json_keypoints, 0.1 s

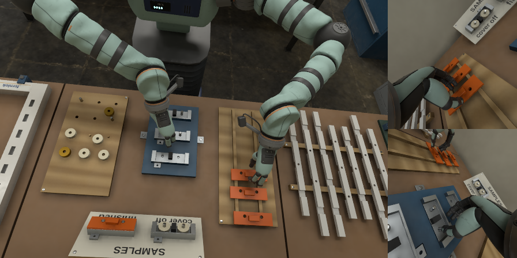R 536 25 42, -9 -3 -100, 92 39 -10, 21, tips 12 22 104, 20 55 106, 6 56 105. L 632 282 50, 0 -1 -100, -100 -3 0, 26, tips 12 -20 104, 20 -58 105, 5 -59 106. Camera 816 52 677, -44 8 -90, -5 99 11
{"right": {"points": [546.9, 28.6, 161.7, 517.0, 16.6, 44.3, 554.7, 32.6, 40.2], "thumb": [12.4, 22.0, 104.2], "index": [20.2, 55.5, 105.6], "middle": [5.5, 56.2, 105.2]}, "left": {"points": [631.6, 282.7, 170.3, 608.9, 280.9, 50.3, 654.8, 282.3, 50.4], "thumb": [12.1, -20.1, 104.5], "index": [20.1, -58.5, 105.2], "middle": [5.1, -58.8, 105.6]}}

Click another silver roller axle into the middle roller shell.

{"right": {"points": [548.1, 27.1, 149.6, 519.0, 15.1, 32.1, 556.1, 30.8, 28.3], "thumb": [13.1, 23.6, 104.7], "index": [20.4, 55.9, 105.2], "middle": [5.5, 56.2, 105.7]}, "left": {"points": [633.8, 282.9, 169.4, 610.6, 281.1, 49.4, 656.9, 282.4, 49.4], "thumb": [12.2, -19.8, 104.5], "index": [20.4, -58.8, 105.2], "middle": [5.0, -58.9, 105.5]}}
